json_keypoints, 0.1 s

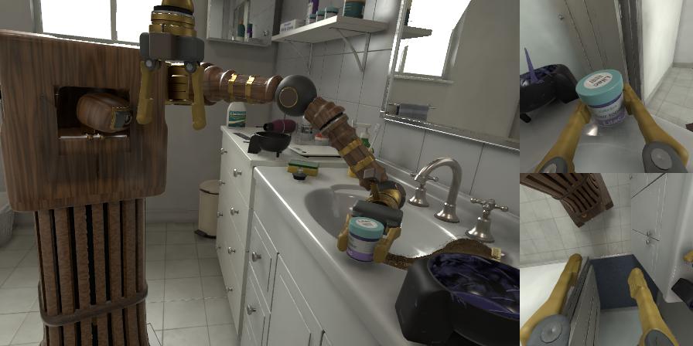R 401 69 212, 0 0 -100, 69 73 0, 76. L 618 316 35, 43 -89 -14, -90 -43 0, 42. Camera 922 -125 285, -78 56 -27, 56 82 9
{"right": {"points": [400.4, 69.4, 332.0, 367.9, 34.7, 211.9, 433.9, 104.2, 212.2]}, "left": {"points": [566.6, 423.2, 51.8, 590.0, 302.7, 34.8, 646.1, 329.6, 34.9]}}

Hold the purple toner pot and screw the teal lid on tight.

{"right": {"points": [400.4, 69.3, 332.0, 367.8, 34.6, 211.9, 433.8, 104.1, 212.1]}, "left": {"points": [566.5, 423.0, 36.6, 594.2, 304.3, 19.7, 643.2, 328.2, 19.8]}}
